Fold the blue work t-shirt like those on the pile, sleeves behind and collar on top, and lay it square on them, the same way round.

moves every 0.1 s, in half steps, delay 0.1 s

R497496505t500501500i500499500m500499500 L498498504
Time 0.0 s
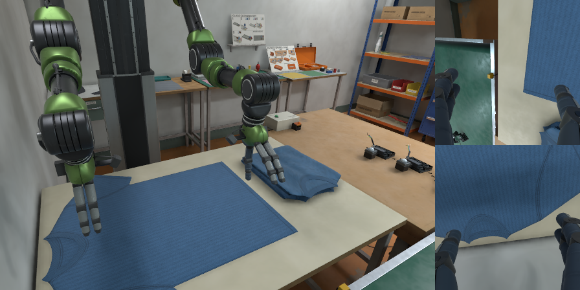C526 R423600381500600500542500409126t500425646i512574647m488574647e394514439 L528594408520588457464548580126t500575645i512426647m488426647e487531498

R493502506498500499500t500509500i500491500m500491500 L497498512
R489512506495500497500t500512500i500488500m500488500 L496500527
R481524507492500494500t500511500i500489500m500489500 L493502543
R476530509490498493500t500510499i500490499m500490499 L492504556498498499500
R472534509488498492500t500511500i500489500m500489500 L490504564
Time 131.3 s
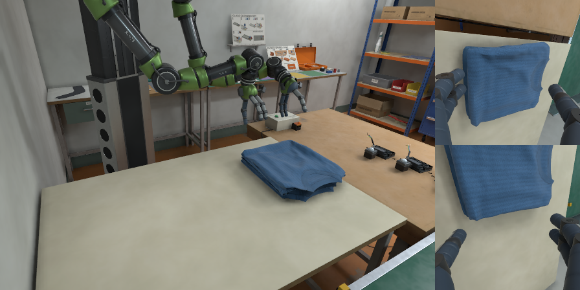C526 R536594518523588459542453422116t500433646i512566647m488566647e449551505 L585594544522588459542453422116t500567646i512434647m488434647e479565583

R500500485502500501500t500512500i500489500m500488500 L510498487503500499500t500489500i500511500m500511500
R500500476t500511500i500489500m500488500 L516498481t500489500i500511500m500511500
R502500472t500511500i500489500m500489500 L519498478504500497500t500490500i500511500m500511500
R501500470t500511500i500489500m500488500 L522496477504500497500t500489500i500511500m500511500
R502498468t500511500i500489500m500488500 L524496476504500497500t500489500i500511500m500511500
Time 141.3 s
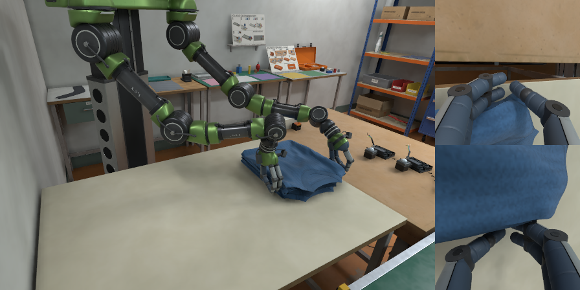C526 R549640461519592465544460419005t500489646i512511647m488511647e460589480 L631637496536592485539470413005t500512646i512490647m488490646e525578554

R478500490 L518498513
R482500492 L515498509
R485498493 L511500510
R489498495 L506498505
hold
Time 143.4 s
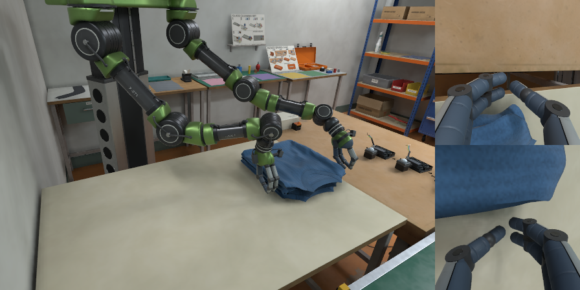C526 R546637459519592465544460419005t500489646i512511647m488511647e458587480 L635634498536592485539470413005t500512646i512490647m488490646e529569554

R496434500e505442498 L495430502e500444500
R497436501e505440498 L495434502e503442499
R498440499e505440498 L494440499e504440497
R498444499e505442498 L494442499e505438498
R498444499e504442500 L494442499e505438498
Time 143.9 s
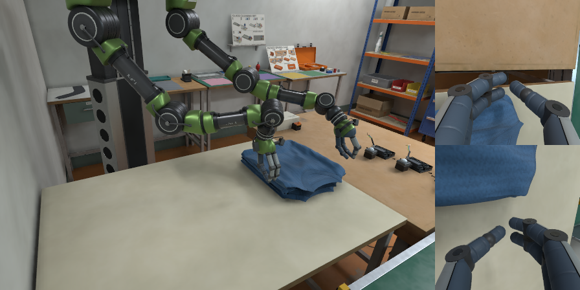C526 R546624459519592465544460419005t500489646i512511647m488511647e458576480 L635622498536592485539470413005t500512646i512490647m488490646e529558554

R496442498e504442500 L496440500e505438498
R496446500e503442499 L496444500e505436498
R496446500e503442499 L496444500e505436498
R497446501e504442500 L496444500e505436498
R498444499e505442498 L496444500e505438498
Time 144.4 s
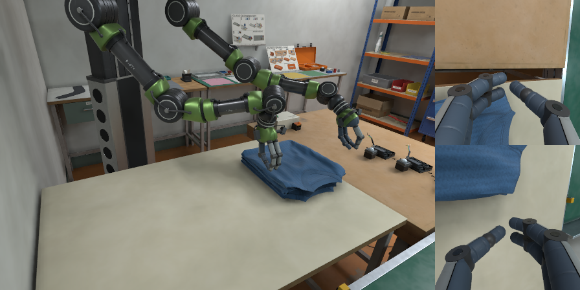C526 R545614459519592465544460419005t500489646i512511647m488511647e457567480 L635611498536592485539470413005t500512646i512490647m488490646e529549554

R498446499e505442498 L496444500e505440498
R496446498e505444498 L496444500e505440498
R496446498e504444500 L494444499e505440498
R496446500e504444500 L493444501e505438498
R497448501e504442500 L493444501e505436498
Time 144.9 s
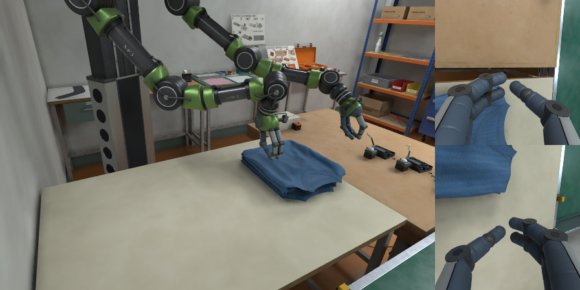C526 R546602459519592465544460419005t500489646i512511647m488511647e458554480 L636599498536592485539470413005t500512646i512490647m488490646e529536554

R497452501e504442500 L495450502e508432497
R497462501e503448499 L496460500e511436496
R496476498e503464499 L496474500e509452495
R496488498
hold
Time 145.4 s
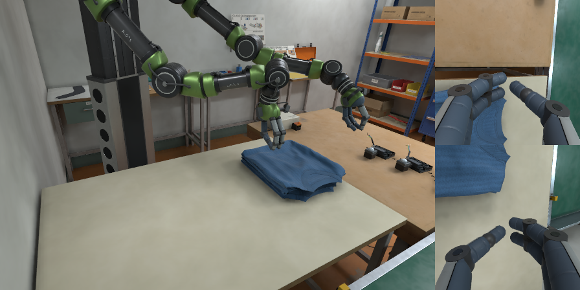C526 R546594459519592465544460419005t500489646i512511647m488511647e457545480 L635592498536592485539470413005t500512646i512490647m488490646e529527554

hold
hold
hold
Rt500499500 L493494501t500501500i500499500m500499501
R494498508t500491500i500509500m500509500 L489494506t500509500i500490500m500491501
R493498515498500499500t500483500i500517500m500517500 L482496511497500501500t500517500i500482500m500482500
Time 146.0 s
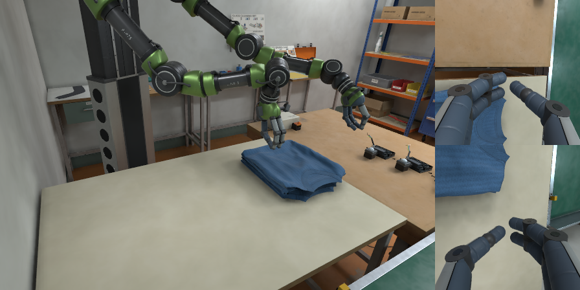C526 R546594459519592465544460419005t500488646i512511647m488511647e457545480 L635591498536592485539470413006t500512646i512490647m488489646e529526554

R492498523t500476500i500524500m500524500 L476498518t500524500i500475500m500475500
R493498525t500473500i500528500m500528500 L472498522496500503500t500527500i500472500m500472500
R493498530t500472500i500529500m500529500 L469496523495500502500t500528500i500471500m500471500
R492498532498500499500t500472500i500529500m500529500 L468496525t500528500i500471500m500471500
R491500533t500474500i500529500m500525500 L466498526495502502500t500528499i500473499m500472499
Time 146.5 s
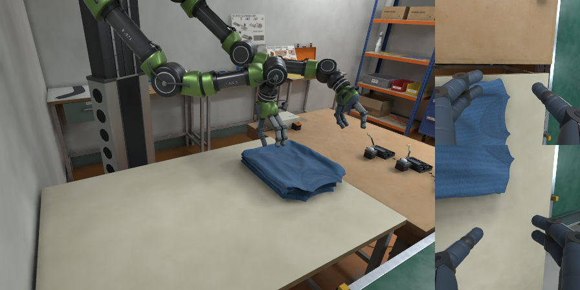C526 R545594464519591464543459420084t500449646i512550647m488550648e456546482 L631591503535592482539468414085t500552646i512449647m488449647e523536558

R490500535t500479500m500519500 L465500528t500522500i500480500m500478500
R489500537498500499500i500514499m500515499 L464500530494502504500t500514499i500486499m500485499
R490500540t500492499i500507499m500510499 L461500531t500507499i500492499
R491500542t500496499 L461498532494500504500
R491500544499500497500 L458498533494500504500i500498500
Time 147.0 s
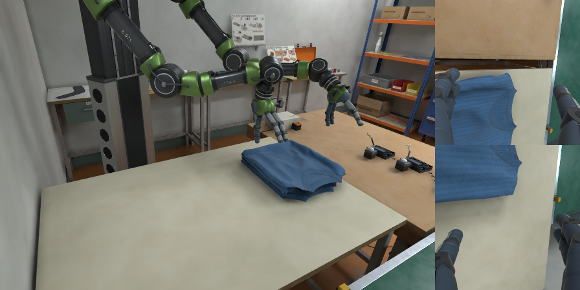C526 R544594472520591463543458420126t500427646i512573647m488573647e454548485 L624592508533592479539466414126t500574646i512427646m488426647e517542563

R490500546 L457498535494500504500
R487500547496500498500 L456500537494500504500
R487500547 L454500536494500504500
R489500548 L455500539494500504500
R491500549499500497500 L454500538494502504500
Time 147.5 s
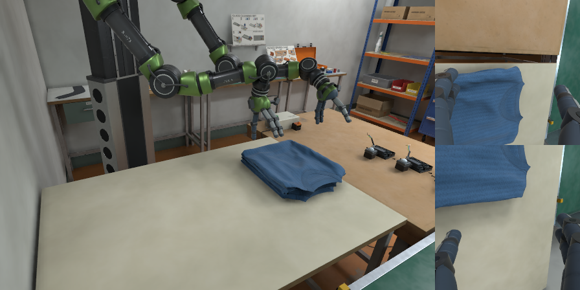C526 R542594482520590461543456421126t500425645i512574646m488574647e452550490 L615592516531592474540463416126t500575645i512426647m488426647e507551569

R490500550499500497500 L454500538494502504500
R488500550 L454500538494502504500
R487500551498500499500 L454500538492500503500
R488500550498500499500 L454500538492500503500
R488500550496500498500 L455500539494500504500
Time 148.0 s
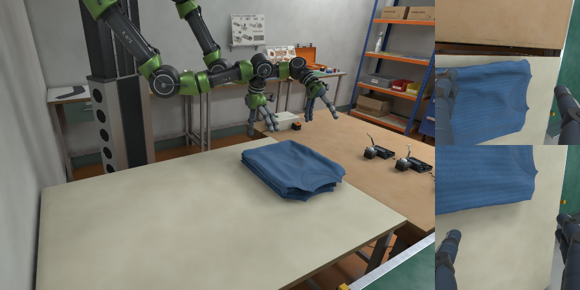C526 R540595492521589460543455422126t500425645i512574646m488574647e450551494 L607592524529591470540460417126t500575645i512426647m488426647e501556573

R489500548 L454500538494502504500
R489500548 L455502539494502504500
R489500548499500497500 L456500537494502504500
R490500546 L459500536494500504500
R489500543498500499500 L458500533
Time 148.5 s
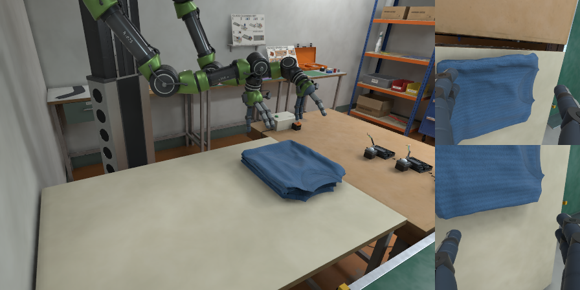C526 R539595503522588458542453422126t500425645i512574646m488574647e449551499 L598593533526590465541457419126t500575645i512426647m488426647e491561579

R490500541498500499500 L461500532495500502500
R490500540 L461502531495502502500
R491500538498500499500 L464500530494502504500
R490498535 L467500529
R490498535498500499500 L468498525496500503500
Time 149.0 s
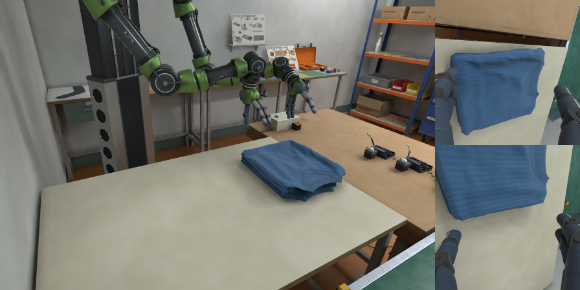C526 R537595511523587457542452423126t500425645i512574646m488574647e448551502 L591593539524589462541455421126t500575645i512426647m488426647e485563581

R492498532 L469500523496500503500
R493500530 L472498522495500502500
R493500525499500497500 L474500519
R494500523 L476500518497500501500
hold
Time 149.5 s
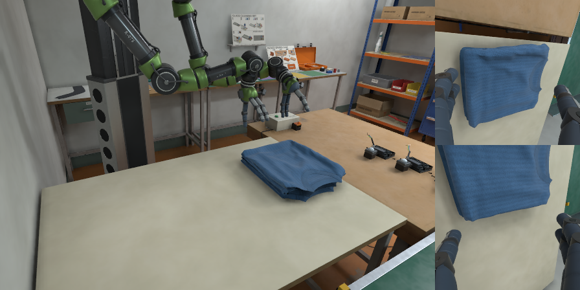C526 R536596517523587456541450424126t500425645i512574646m488574647e448551504 L586593543523588459542453422126t500575645i512426647m488426647e480564583

hold
hold
hold
hold
hold
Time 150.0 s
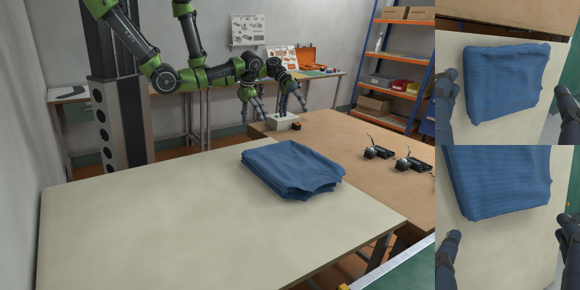C526 R536596518524587456541450424126t500425645i512574646m488574647e448551505 L584594544522588459542453422126t500575645i512426647m488426647e479564583

hold
R496498500 L498498499
hold
hold
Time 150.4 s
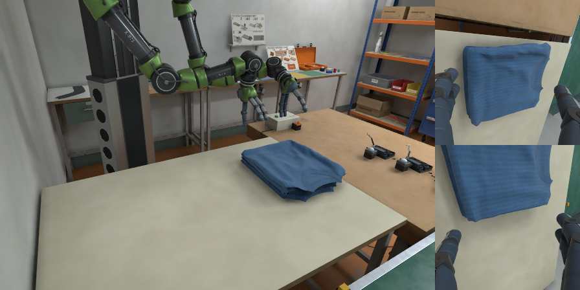C526 R536596518524587456541450424126t500425645i512574646m488574647e448551505 L584594544522588459542453422126t500575645i512426647m488426647e479564583

hold
L497498501
done
